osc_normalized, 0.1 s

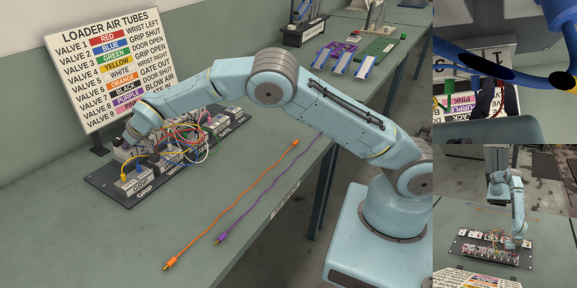R 794 187 935, 65 0 -76, -1 100 -1, 19. Base. Camera 160 735 1472, 42 -71 -57, -87 -49 -3

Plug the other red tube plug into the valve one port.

[-0.011, 0.009, 0.020, 0.000, 0.000, 0.000, 0.48, 0.000, 0.000, 0.000]
